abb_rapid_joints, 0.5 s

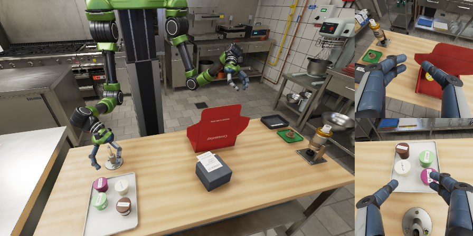R joints 25 11 99 54 -85 58, 650 -347 111, 73 -4 -68, -6 -100 0, 63, tips 0 -41 146, 12 39 147, -12 39 146. L joints 32 17 124 64 -103 75, 597 361 308, 82 0 -58, 0 -100 0, 30, tips 0 24 146, 12 -23 146, -12 -23 146. Torso joints 640. Base. Camera 1188 -241 672, -75 31 -58, 39 92 -1
T_ROB_R: MoveAbsJ [25.2,10.9,99.3,54.3,-85.1,58.1], vmax, fine, tool0;
T_ROB_R: g_MoveTo 62.8;
T_ROB_R: Set_thumb [0.0,-40.8,145.8];
T_ROB_R: Set_index [11.5,39.1,146.6];
T_ROB_R: Set_middle [-11.5,39.1,146.3];
T_ROB_L: MoveAbsJ [32.3,17.3,123.8,64.1,-102.9,75.1], vmax, fine, tool0;
T_ROB_L: g_MoveTo 29.7;
T_ROB_L: Set_thumb [0.0,24.3,145.8];
T_ROB_L: Set_index [11.5,-22.6,146.4];
T_ROB_L: Set_middle [-11.5,-22.6,146.4];
Set_torso [639.8];
Set_base [0.0,0.0,0.0];

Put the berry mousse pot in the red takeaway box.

T_ROB_R: MoveAbsJ [30.0,13.6,93.7,55.2,-85.7,54.0], vmax, fine, tool0;
T_ROB_R: g_MoveTo 63.6;
T_ROB_R: Set_thumb [0.0,-40.6,145.8];
T_ROB_R: Set_index [11.5,39.5,146.6];
T_ROB_R: Set_middle [-11.5,39.9,146.4];
T_ROB_L: MoveAbsJ [32.3,17.3,123.8,64.0,-103.0,75.1], vmax, fine, tool0;
T_ROB_L: g_MoveTo 30.0;
T_ROB_L: Set_thumb [0.0,24.6,145.8];
T_ROB_L: Set_index [11.5,-22.9,147.0];
T_ROB_L: Set_middle [-11.5,-22.9,147.0];
